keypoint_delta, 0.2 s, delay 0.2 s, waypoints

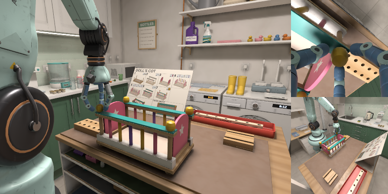R -173 182 596, 0 100 0, -89 0 45, 36, tips 0 -26 147, 23 13 147, -22 13 146. Base. Camera 354, 0 24 97, 100 1 0

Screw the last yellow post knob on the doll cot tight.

R500500501498500543502500454t500503500i497498500m502499500 B499500500
